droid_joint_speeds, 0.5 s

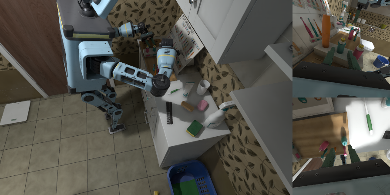R joints 92 46 -76 109 -101 95 67, 459 -215 128, 2 0 -100, -11 -99 0, 41. L joints 43 23 -20 78 -76 75 -81, 516 112 69, 7 -98 -21, -100 -7 -1, 40. Torso joints 473. Base. Camera 11 -904 974, 23 50 -84, 92 -39 1

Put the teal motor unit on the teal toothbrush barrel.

[-0.02, 0.07, -0.01, 0.04, 0.00, -0.02, -0.18, 0.63, 0.00, 0.00, 0.00, 0.01, 0.00, 0.00, 0.00, 0.64, 0.000, 0.000, 0.000, 0.000]
